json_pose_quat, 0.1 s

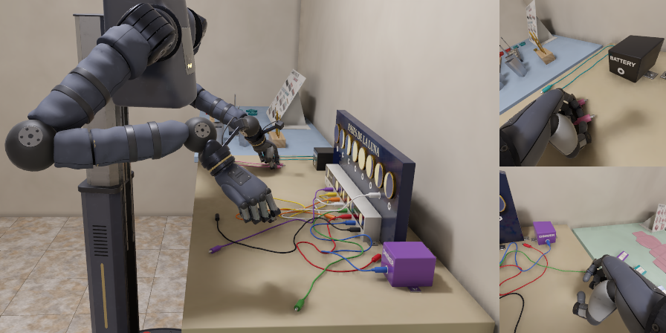R 335 -329 138, 22 26 -94, 77 -64 0, 10, tips 17 29 107, 18 65 107, 7 43 74, -10 40 66, -21 39 59. L 353 471 2, 33 -6 -94, -19 -98 0, 0, tips 18 -35 105, 19 -57 107, 7 -44 72, -10 -40 64, -21 -39 58. Base. Camera 375 -1307 558, -6 95 -30, 100 8 2
{"right": {"position": [0.335, -0.329, 0.138], "rotation": [0.073, -0.892, -0.416, -0.158], "gripper": 0.010, "thumb": [0.017, 0.029, 0.107], "index": [0.018, 0.065, 0.107], "middle": [0.007, 0.043, 0.074], "ring": [-0.010, 0.040, 0.066], "little": [-0.021, 0.039, 0.059]}, "left": {"position": [0.353, 0.471, 0.002], "rotation": [0.016, 0.981, -0.096, 0.171], "gripper": 0.000, "thumb": [0.018, -0.035, 0.105], "index": [0.019, -0.057, 0.107], "middle": [0.007, -0.044, 0.072], "ring": [-0.010, -0.040, 0.064], "little": [-0.021, -0.039, 0.058]}, "base": [0.000, 0.000, 0.000]}

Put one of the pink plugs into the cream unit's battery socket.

{"right": {"middle": [0.007, 0.043, 0.073], "little": [-0.021, 0.039, 0.058]}, "left": {"position": [0.356, 0.463, 0.019], "rotation": [0.015, 0.981, -0.091, 0.171], "thumb": [0.021, -0.059, 0.090], "index": [0.023, -0.034, 0.090], "middle": [0.007, -0.044, 0.069], "ring": [-0.010, -0.040, 0.061], "little": [-0.020, -0.039, 0.055]}}
